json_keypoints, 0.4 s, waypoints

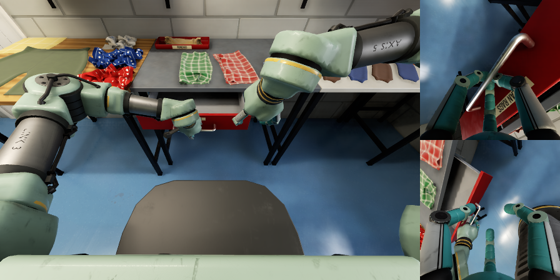R 446 -122 889, 50 0 -87, -87 0 -50, 60, tips 0 -38 147, 32 19 147, -33 19 146. L 562 78 691, 50 0 -87, 43 87 25, 0, tips 0 6 146, 6 -4 145, -4 -3 145. Base. Head 0 52. Camera 102 0 1205, 62 0 -79, 0 -100 0
{"right": {"points": [386.1, -121.7, 993.2, 480.4, -122.2, 908.9, 411.1, -121.9, 869.3], "thumb": [0.0, -38.1, 147.2], "index": [32.2, 19.1, 146.8], "middle": [-33.0, 19.1, 146.1]}, "left": {"points": [502.8, 77.7, 795.2, 566.7, 86.7, 693.6, 558.0, 69.4, 688.5], "thumb": [0.0, 6.3, 146.1], "index": [6.1, -3.9, 145.4], "middle": [-4.1, -2.6, 144.9]}, "base": [0.0, 0.0, 0.000], "head": [0.002, 0.900]}

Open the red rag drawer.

{"right": {"points": [385.7, -122.0, 993.4, 480.2, -122.5, 909.3, 410.4, -122.1, 869.3], "index": [32.3, 19.3, 146.8], "middle": [-33.1, 19.2, 146.1]}, "left": {"points": [488.8, 76.8, 798.3, 558.4, 96.8, 699.9, 538.5, 57.1, 688.4], "thumb": [0.0, -16.5, 130.4], "index": [-19.2, 11.5, 123.9], "middle": [20.3, 11.8, 123.7]}, "base": [-0.1, -0.1, 0.000]}
